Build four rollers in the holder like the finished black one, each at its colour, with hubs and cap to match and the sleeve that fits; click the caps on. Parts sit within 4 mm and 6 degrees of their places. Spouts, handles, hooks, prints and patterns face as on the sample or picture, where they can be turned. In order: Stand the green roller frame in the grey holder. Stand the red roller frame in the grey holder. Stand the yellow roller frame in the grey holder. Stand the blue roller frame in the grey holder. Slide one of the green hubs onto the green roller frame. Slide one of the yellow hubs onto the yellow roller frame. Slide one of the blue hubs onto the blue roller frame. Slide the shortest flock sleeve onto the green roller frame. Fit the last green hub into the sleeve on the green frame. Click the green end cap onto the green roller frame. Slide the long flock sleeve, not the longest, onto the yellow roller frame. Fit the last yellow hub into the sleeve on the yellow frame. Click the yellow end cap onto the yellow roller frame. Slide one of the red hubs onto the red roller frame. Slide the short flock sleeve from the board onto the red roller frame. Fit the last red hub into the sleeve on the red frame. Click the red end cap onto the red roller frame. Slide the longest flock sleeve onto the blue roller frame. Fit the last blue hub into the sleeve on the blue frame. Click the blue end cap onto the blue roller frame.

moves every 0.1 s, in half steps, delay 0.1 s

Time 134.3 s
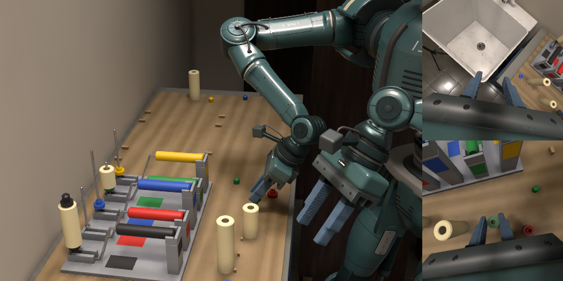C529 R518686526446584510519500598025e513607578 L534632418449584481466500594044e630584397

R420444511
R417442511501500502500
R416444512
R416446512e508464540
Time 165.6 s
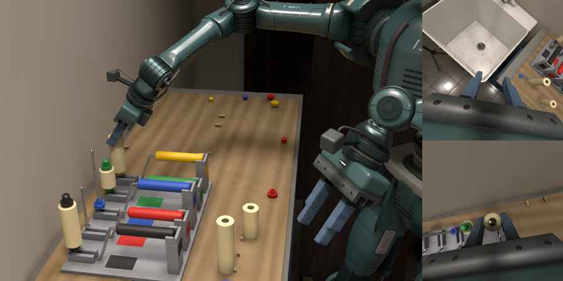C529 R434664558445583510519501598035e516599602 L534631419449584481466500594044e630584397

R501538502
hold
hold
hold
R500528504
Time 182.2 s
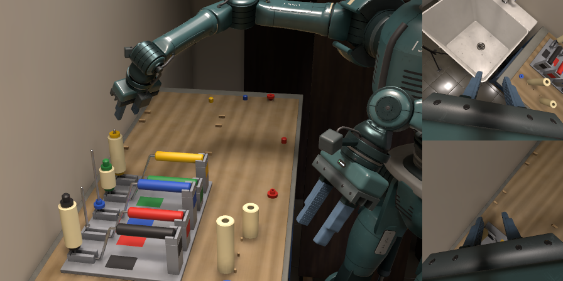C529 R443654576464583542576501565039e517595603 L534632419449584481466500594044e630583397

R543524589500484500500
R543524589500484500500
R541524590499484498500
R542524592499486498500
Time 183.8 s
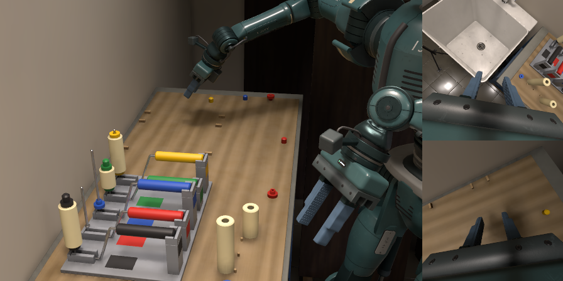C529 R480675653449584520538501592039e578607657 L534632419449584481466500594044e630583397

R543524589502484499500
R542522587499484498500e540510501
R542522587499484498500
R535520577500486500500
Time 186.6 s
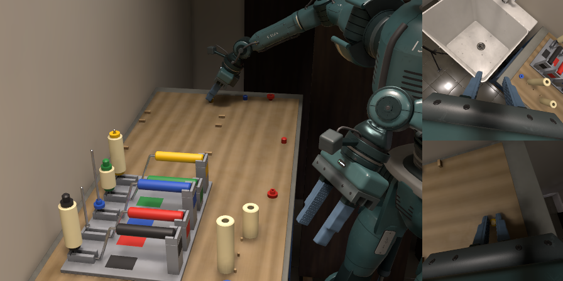C529 R493695685446584510519501598015e585613657 L534632419449584481466500594044e630584397

R502470499
R496466490
R491470477
R481474453
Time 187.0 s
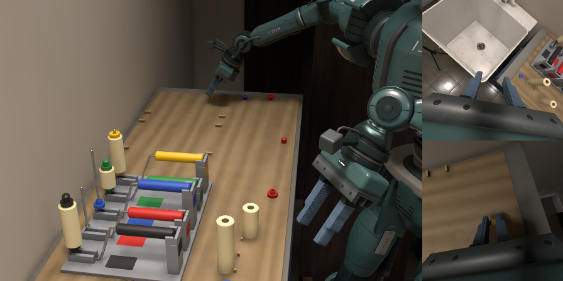C529 R493689684446584510519501598015e587611657 L534632419449584481466500594044e630584397

R473474430
R466474413e488488500
R465472409e483496499
R464470407e480496498
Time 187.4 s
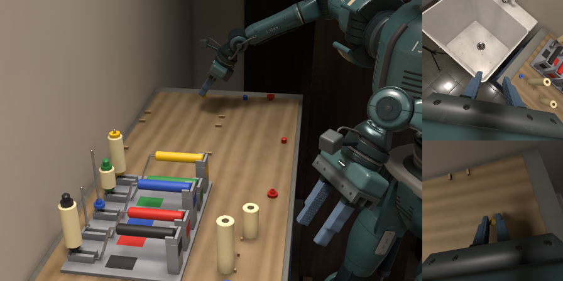C529 R487683668446584510519500598015e585608658 L534632418449584481466500594044e630584397

R463470405e467496497
R463474405
R461472406
R464470407
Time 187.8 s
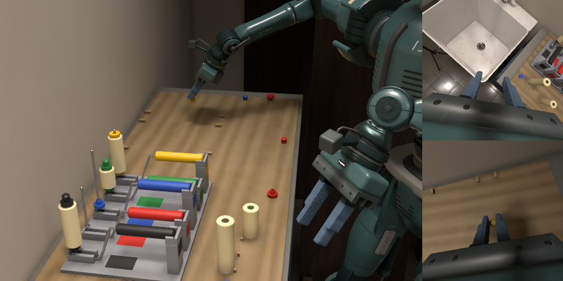C529 R479677648446584510519500598015e579607657 L534632419449584481466500594044e630583397

R464470407
R464472407
R464472407
R464472407
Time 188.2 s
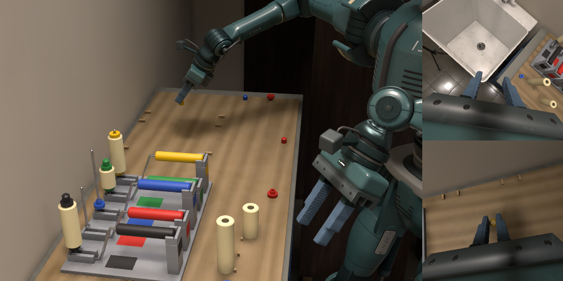C529 R471670628446584510519500598015e567605654 L534632419449584481466500594044e630583397

R464472407
R464472407
R464470407
R464472407e430478451
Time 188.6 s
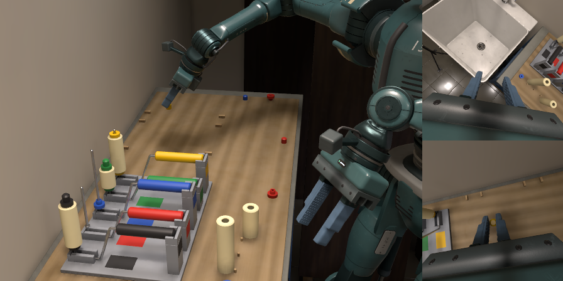C529 R463664608446584510519500598015e552602648 L534632419449584481466500594044e630583397

R463472405e433474447
R463470405
R464470407
R464470407
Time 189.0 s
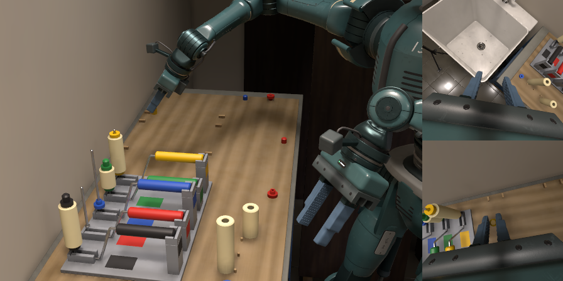C529 R454657588446584510519500598015e537597636 L534632419449584481466500594044e630584397

R465472409
R464472407
R465474409
R469478423
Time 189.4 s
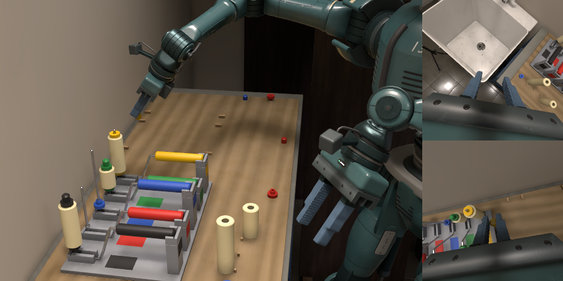C529 R447651568446584510519500598015e525594621 L534632419449584481466500594044e630584397

R473484441
R476498465
R479510485
R486510497e494498487
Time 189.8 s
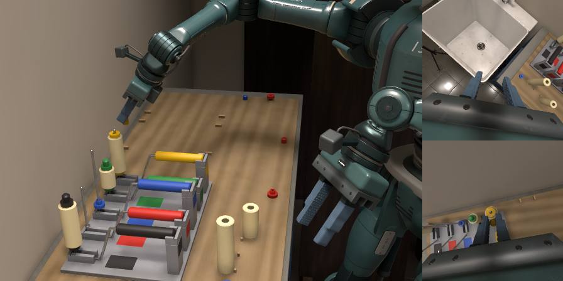C529 R441649557446584510519500598015e519593608 L534632418449584481466500594044e630584397

hold
hold
hold
R498500501
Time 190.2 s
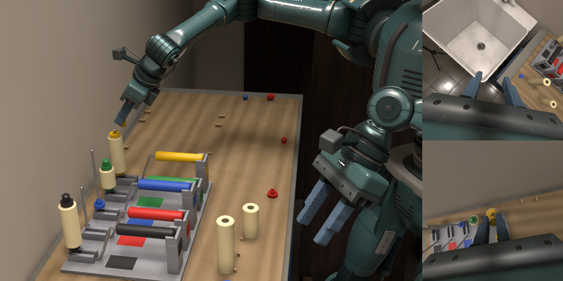C529 R440650557446584510519500598015e518593606 L534632419449584481466500594044e630583397

R496500500
R491502501
R490502499
R488502500
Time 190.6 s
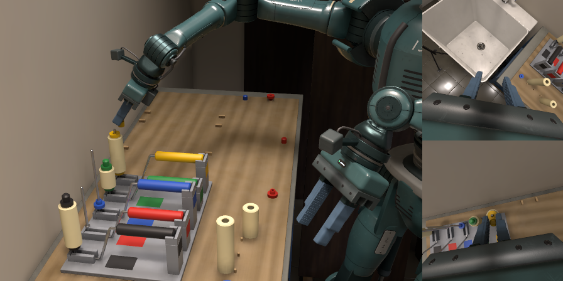C529 R438650557446584510519500598015e518593606 L534632419449584481466500594044e630583397

R488502500
R489502502
R491502501
R491502501
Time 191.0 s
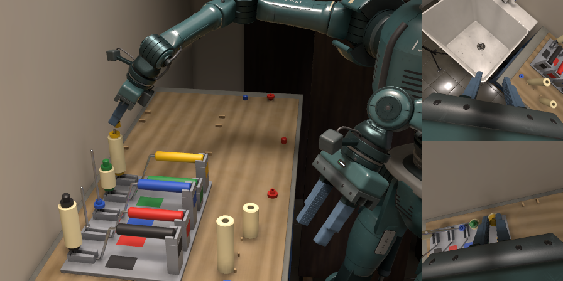C529 R436650557446584510519500598015e517594604 L534632419449584481466500594044e630583397

R491504501
R491506501
R495508499
R497510499
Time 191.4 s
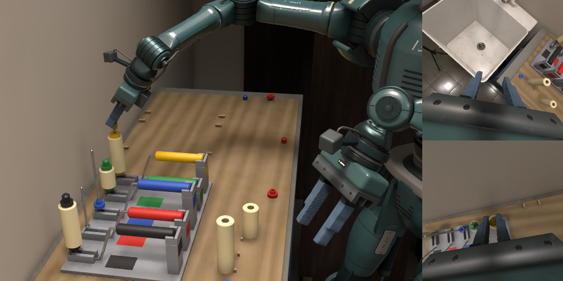C529 R434652557446584510519500598015e517594603 L534632419449584481466500594044e630583397

R498510501
R499510503
R501512502
R500514504
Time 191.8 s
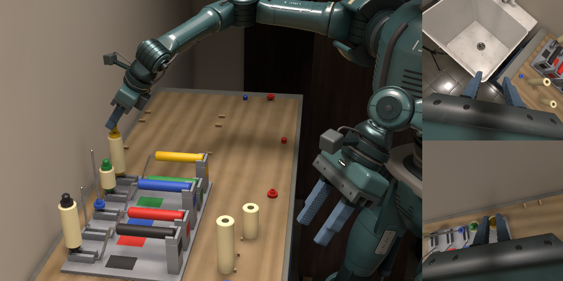C529 R434653557446584510519500598015e517595603 L534632418449584481466500594044e630583397

R499512503
R501512502
R501516502
R501520502
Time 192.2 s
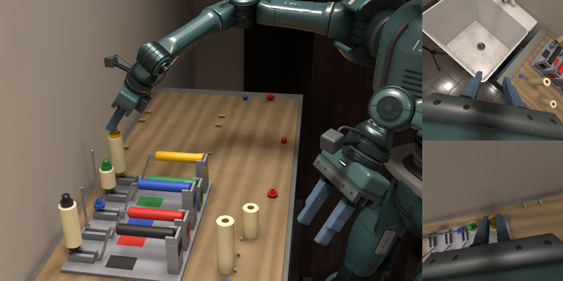C529 R434655558445583510519501598015e517596603 L534632418449584481466500594044e630583397

R501526502
R499530503
R499532503
R500534504
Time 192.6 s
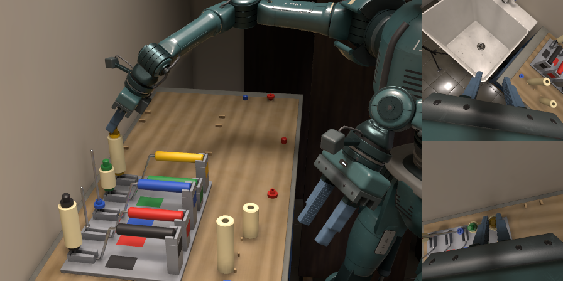C529 R434655557444583510519501598015e517596603 L534632418449584481466500594044e630583397

R500534504
hold
hold
hold
R500520504
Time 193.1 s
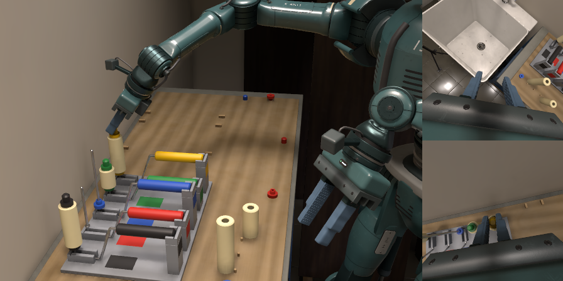C529 R434656557444582510519501598015e517597603 L534632418449584481466500594044e630583397

R500514504
R500508504
R499502503
hold
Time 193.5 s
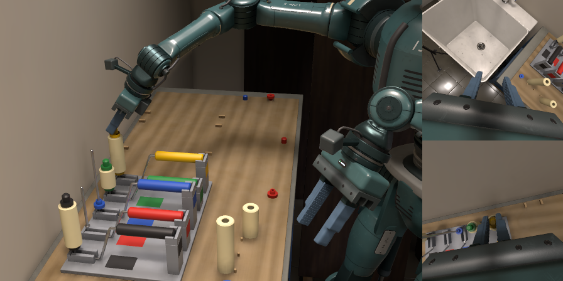C529 R434656558445583510519501598015e517597603 L534632418449584481466500594044e630583397

R500502500502500499515
hold
R500500500500500500500
hold
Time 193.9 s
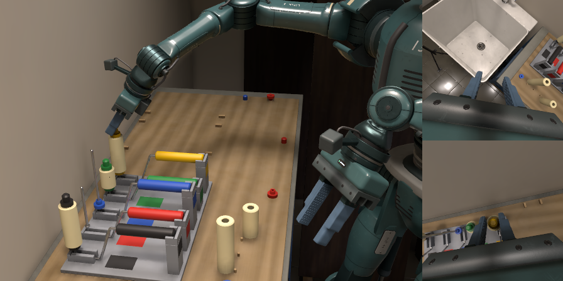C529 R434656558446584511519500598029e517597603 L534632419449584481466500594044e630583397

R500496500
R500482500
R503466501
R513462502500496500500
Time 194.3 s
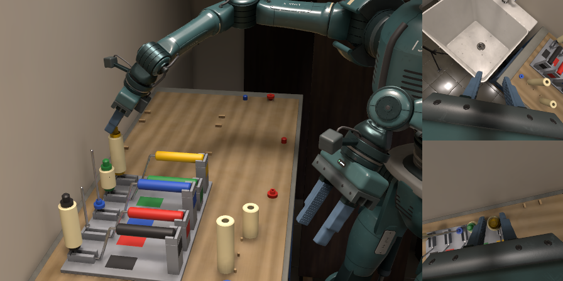C529 R434654558446583510519500598030e517596603 L534632419449584481466500594044e630583397

R527466502500490500500
R553466503500482500500
R578464504500476500500
R592462505500472500500e540478574
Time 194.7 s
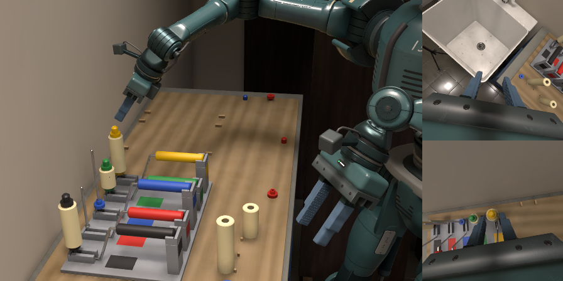C529 R443646558445583505509500600030e520593610 L534632418449584481466500594044e630583397

R596462504502468499500
R596462504501468497500
R596462504501468497500
R596462504500468500500
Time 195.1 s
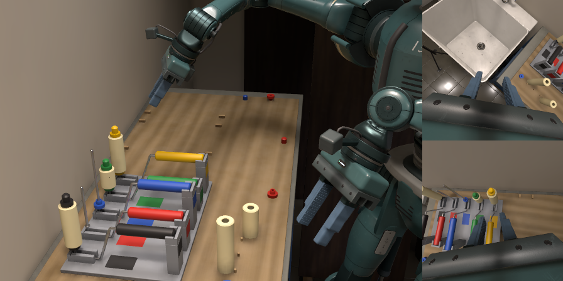C529 R463638559445583493487500599030e529589626 L534632418449584481466500594044e630584397

R592466505500470500500
R572474503502478499500
R549482503501484497500
R524490502
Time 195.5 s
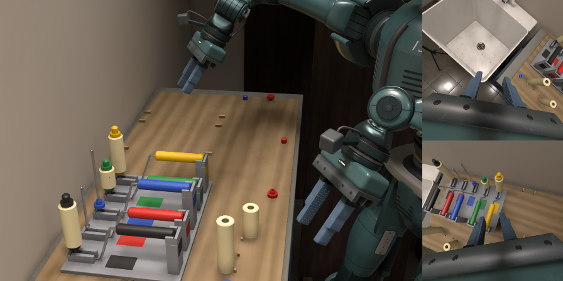C529 R481631559447583483468499595030e539591637 L534632419449584481466500594044e630584397

hold
hold
hold
L492496517500506500500
L481492538500514500500
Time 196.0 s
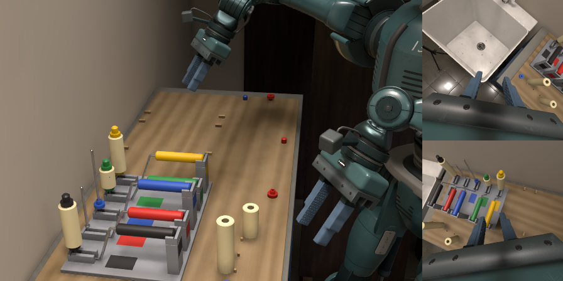C529 R483630560449584481466500594030e540591638 L534632418449584481466500594044e630584397

L468488562500522500500
L456484581500528500500
L450480591500532500500e435460521
L451480596500534500500e433462525
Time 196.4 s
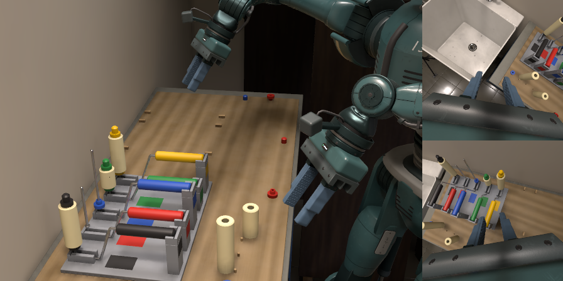C529 R483630560449584481466500594030e540591638 L527629431447584489480500598044e621579399

L451480596502534499500e432468527
L452480595502534499500e432476530
L451480593501534502500e434478533
L455482588501532502500
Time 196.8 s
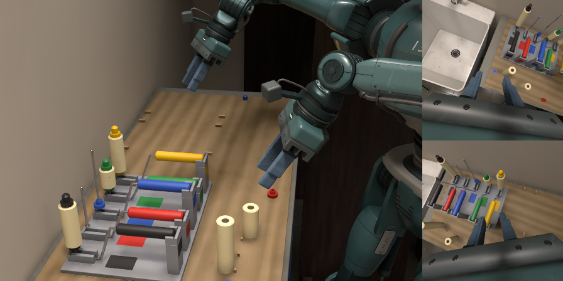C529 R483630560449584481466500594030e540591638 L517625451446584503505500600044e606572405

L466484570500526500500
L477490547500518500500
L489494523
hold
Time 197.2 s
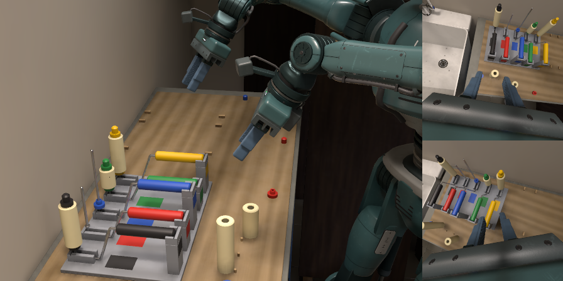C529 R482630560449584481466500594030e540591638 L509621467448584513524500597044e595569412

hold
hold
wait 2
L499502498
hold
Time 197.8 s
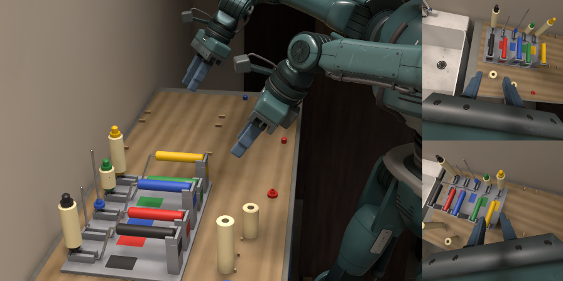C529 R483630560449584481466500594030e540591638 L509621468447584513525500597044e594569412

hold
hold
B501502500
B504506500
B507512500
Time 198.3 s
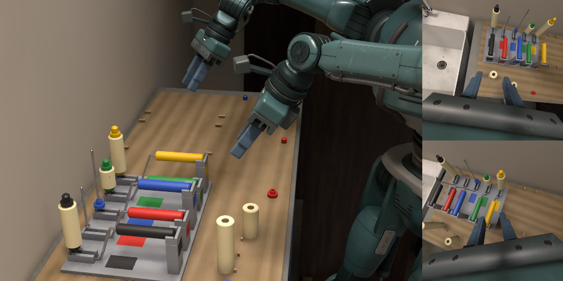C529 R482630559449584481466500594030e540591638 L509621467447584513525500597044e594569412

B511519499
L501502497 B515525499
R501500497 B517530499
B519532499
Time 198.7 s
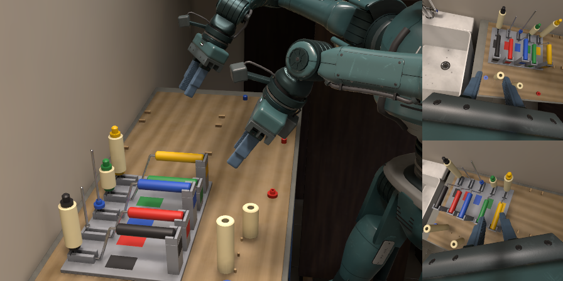C529 R481630549449584481466500594030e539591630 L507621457447584513525500597044e593569403

B520534499
B520534499
B520534499
B519532500
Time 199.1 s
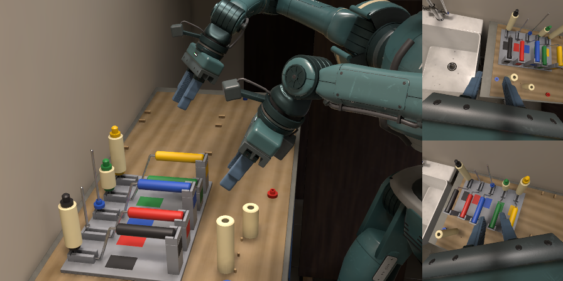C529 R478630533449584482466500594030e536591613 L503621441447584514526500597044e589569387

B516528500
B513523499
L502498503500502500500 B510517499
B507511500
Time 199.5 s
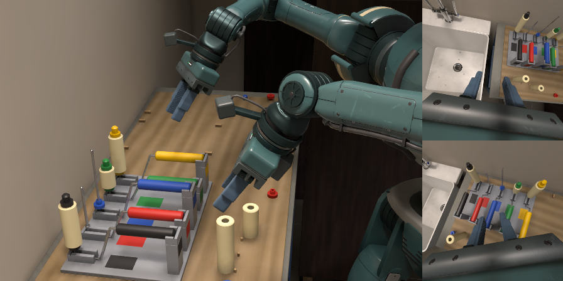C529 R475630520448584482466500594030e534591599 L501621427447584514526500597044e587569373

B503505500
hold
hold
hold
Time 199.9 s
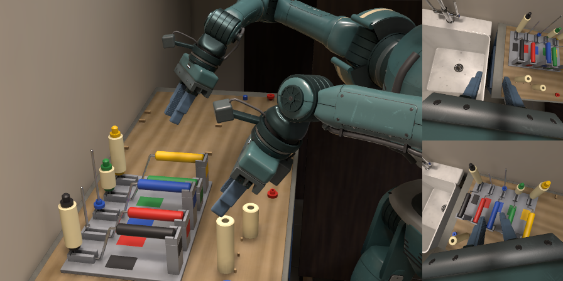C529 R475630518448584482466500594030e533591596 L500621425448584515527500596044e586569369

hold
hold
hold
hold
R510510505500494500510
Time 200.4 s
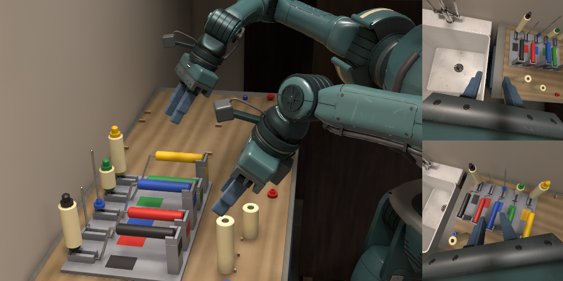C529 R475630518448584482466500594030e533591596 L500621425448584514527500596044e586569369

R522522510500486500500
R540536515500476500500
R550546521500468500500
R558552526500464500500
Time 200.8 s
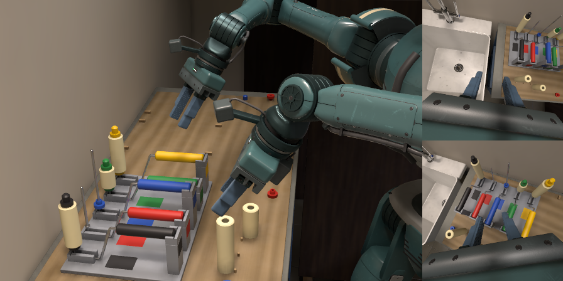C529 R480635519451584477457500590040e538594600 L500621425448584514527500596044e586569369

R561554526500462500500
R560554525500462500500
R560556525499464498500
R561554526500464500500
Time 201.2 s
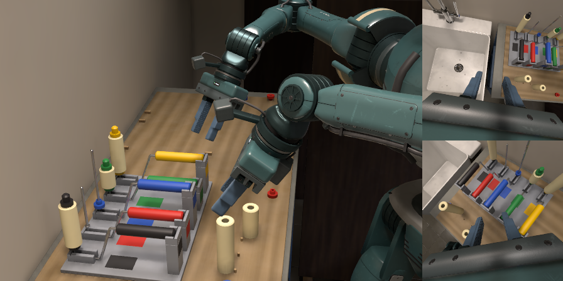C529 R492647525458584464434500575040e553602609 L500621425448584514527500596044e586569369

R562554525502462499500
R561554526502462499500e568522515
R562556528500462500500
R562556528500464500500
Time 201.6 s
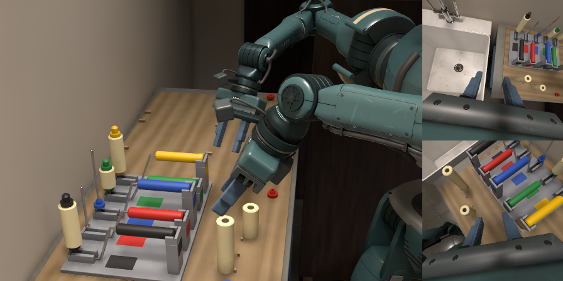C529 R506658530470584455416500555040e568607614 L500621425448584515527500596044e586569369

R562556528502464499500
R562554528502462499500
R562554528500462500500
R560554529500462500500e535502500
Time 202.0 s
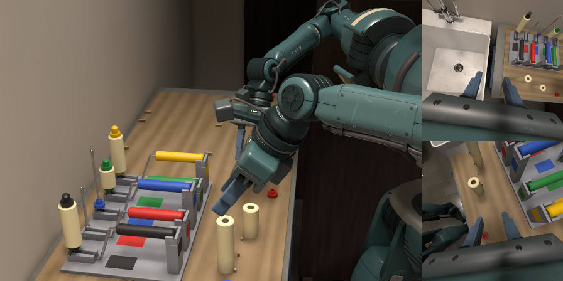C529 R519670536483584448405500530040e581608615 L500621425448584514527500596044e586569369

R556550527500464500500e527506498
R546540521500472500500
R530528514502482499500
R516514507502490499500
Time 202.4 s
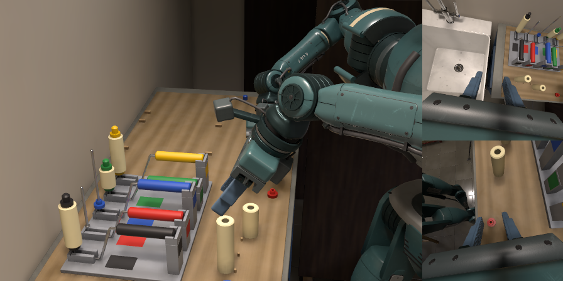C529 R531681541496584445400499506040e587608615 L500621425448584514527500596044e586569369

R505504501
hold
hold
R500514496500500500481e482492502
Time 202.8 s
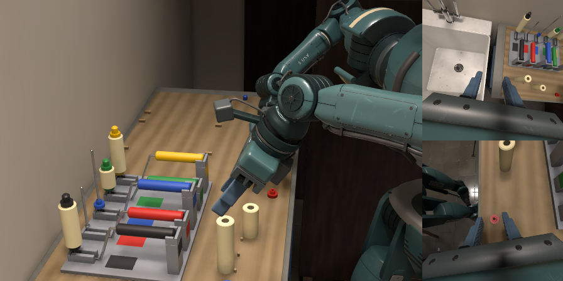C529 R533683542499584446400500501040e588607615 L500621425448584514527500596044e586569369

R499530491e461486501
R501538490499500498500e451484500
R501538490e451484500
R501534495e458490497
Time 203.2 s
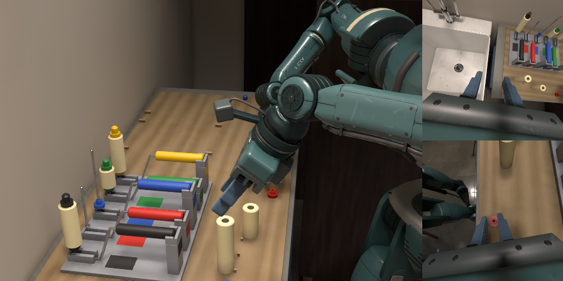C529 R533689540500584445400501501021e581605615 L500621425448584514527500596044e586569369

R500528500e468492498
R500514500
R500504500
hold
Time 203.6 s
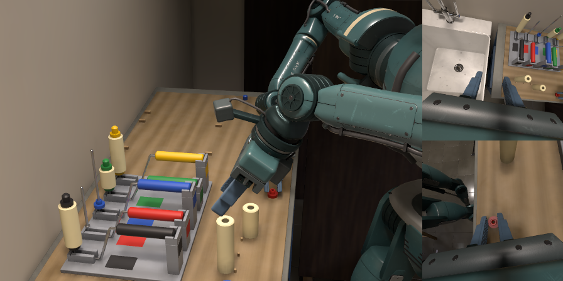C529 R533694540500584445400500501021e574603615 L500621425448584514527500596044e586569369

R500500500500500500479
hold
hold
hold
R500498500
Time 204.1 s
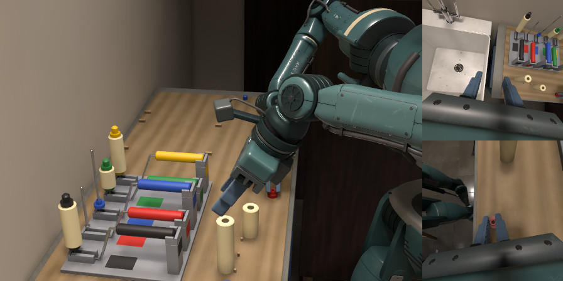C529 R533694540500584445400500501013e574603615 L500621425448584514527500596044e586569369

R500482500
R499468498e518486503 Le500500500
R490464495498504501500e514486501
R478464490500510500500
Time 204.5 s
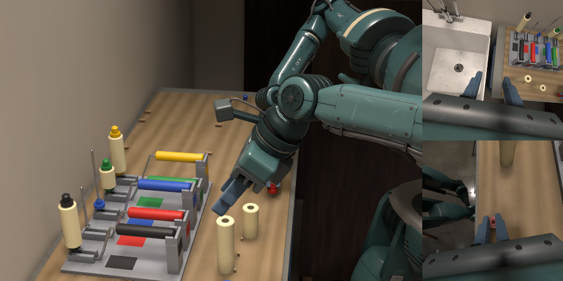C529 R533689540499584445400500501013e576602615 L501621425448584514527500596044e586569369

R456460482500522500500
R438458472500530500500
R426454468500534500500
R421452466500536500500
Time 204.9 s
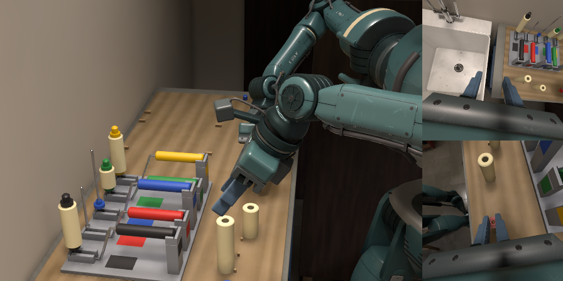C529 R522681536490584446402500519013e574602615 L501621425448584514527500596044e586569369

R419450467498536501500
R420452469498538501500
R423454470500538500500
R423456470500538500500
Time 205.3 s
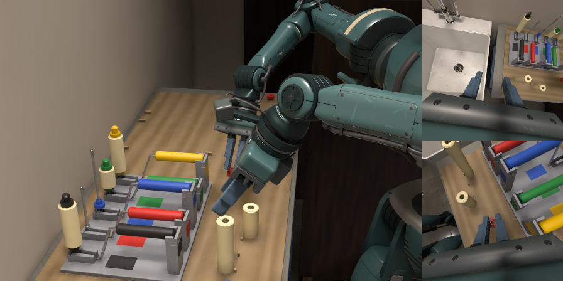C529 R505670529476584451410500544013e564603613 L500621425448584514527500596044e586569369

R420458469500538500500
R420462469500538500500
R422468468500536500500
R423470470498536501500e430492463
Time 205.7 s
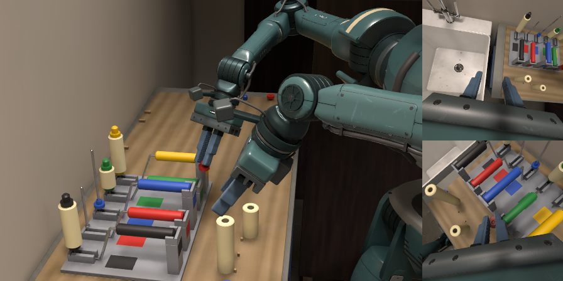C529 R488661522464584459426501567013e550603608 L500621425448584514527500596044e586569369

R423474470500538500500e430490458
R424478471500538500500e434490449
R426484470500536500500e436488445
R426486470501536502500
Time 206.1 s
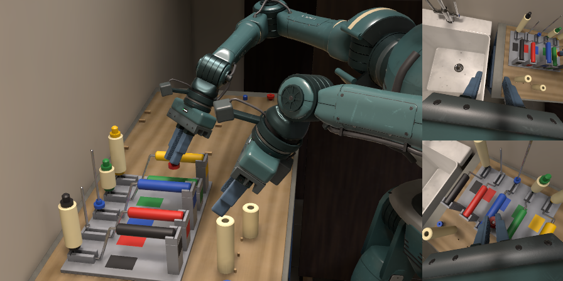C529 R471656516454584471447501585013e535601598 L500621425448584514527500596044e586569369

R426488470501538502500
R424492471500538500500
R424496471500536500500
R426498470498536501500
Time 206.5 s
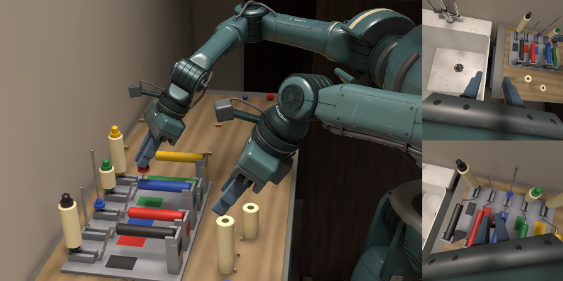C529 R455654510448584485472500596013e522600585 L500621425448584514527500596044e586569369

R428498471498536501500
R429498473500536500500
R435498474501532502500e468492421
R444500478501526502500e475494429
